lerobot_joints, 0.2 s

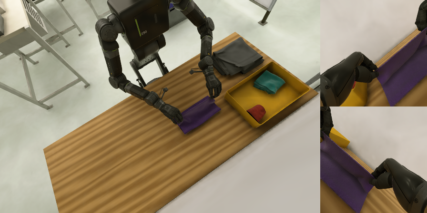R joints 9 19 -22 97 12 -23 9, 543 -128 879, 58 21 -79, 74 27 62, 0, tips 15 38 125, 20 51 126, 4 49 125, -12 46 122, -28 49 109. L joints 22 35 -47 98 -18 -26 61, 543 122 888, 58 -21 -79, -74 27 -62, 0, tips 17 -39 125, 23 -52 126, 4 -47 124, -13 -47 121, -27 -49 110. Torso joints 371. Base. Camera 800 -305 1786, -41 12 -91, 54 83 -14
{"right_j1.pos": 8.9, "right_j2.pos": 19.2, "right_j3.pos": -22.1, "right_j4.pos": 97.0, "right_j5.pos": 12.2, "right_j6.pos": -22.8, "right_j7.pos": 9.3, "right_grip.pos": 0, "right_thumb_x.pos": 14.7, "right_thumb_y.pos": 37.9, "right_thumb_z.pos": 125.4, "right_index_x.pos": 20.1, "right_index_y.pos": 50.5, "right_index_z.pos": 125.6, "right_middle_x.pos": 4.3, "right_middle_y.pos": 49.4, "right_middle_z.pos": 125.1, "right_ring_x.pos": -12.1, "right_ring_y.pos": 46.5, "right_ring_z.pos": 121.8, "right_little_x.pos": -27.9, "right_little_y.pos": 49.1, "right_little_z.pos": 109.3, "left_j1.pos": 21.8, "left_j2.pos": 35.0, "left_j3.pos": -46.7, "left_j4.pos": 98.2, "left_j5.pos": -18.0, "left_j6.pos": -25.5, "left_j7.pos": 60.6, "left_grip.pos": 0, "left_thumb_x.pos": 17.2, "left_thumb_y.pos": -39.4, "left_thumb_z.pos": 124.7, "left_index_x.pos": 23.2, "left_index_y.pos": -52.4, "left_index_z.pos": 126.4, "left_middle_x.pos": 3.7, "left_middle_y.pos": -47.0, "left_middle_z.pos": 124.5, "left_ring_x.pos": -12.9, "left_ring_y.pos": -47.0, "left_ring_z.pos": 121.1, "left_little_x.pos": -27.1, "left_little_y.pos": -49.2, "left_little_z.pos": 109.6, "t1.pos": 371.5, "forward.pos": 0.0, "left.pos": 0.0, "turn_left.pos": 0.0}

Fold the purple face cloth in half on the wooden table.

{"right_j1.pos": 6.7, "right_j2.pos": 19.1, "right_j3.pos": -21.7, "right_j4.pos": 96.8, "right_j5.pos": 11.4, "right_j6.pos": -20.0, "right_j7.pos": 9.1, "right_grip.pos": 0, "right_thumb_x.pos": 18.1, "right_thumb_y.pos": 68.2, "right_thumb_z.pos": 111.9, "right_index_x.pos": 19.4, "right_index_y.pos": 33.5, "right_index_z.pos": 118.6, "right_middle_x.pos": 4.8, "right_middle_y.pos": 42.1, "right_middle_z.pos": 121.3, "right_ring_x.pos": -12.1, "right_ring_y.pos": 46.4, "right_ring_z.pos": 121.8, "right_little_x.pos": -27.9, "right_little_y.pos": 49.1, "right_little_z.pos": 109.3, "left_j1.pos": 18.2, "left_j2.pos": 34.0, "left_j3.pos": -44.2, "left_j4.pos": 98.1, "left_j5.pos": -22.0, "left_j6.pos": -23.6, "left_j7.pos": 61.4, "left_grip.pos": 0, "left_thumb_x.pos": 18.5, "left_thumb_y.pos": -66.4, "left_thumb_z.pos": 112.4, "left_index_x.pos": 19.2, "left_index_y.pos": -34.0, "left_index_z.pos": 118.4, "left_middle_x.pos": 4.5, "left_middle_y.pos": -41.7, "left_middle_z.pos": 121.6, "left_ring_x.pos": -12.9, "left_ring_y.pos": -46.9, "left_ring_z.pos": 121.1, "left_little_x.pos": -27.5, "left_little_y.pos": -49.6, "left_little_z.pos": 109.5, "t1.pos": 371.5, "forward.pos": 0.1, "left.pos": -0.1, "turn_left.pos": 0.0}
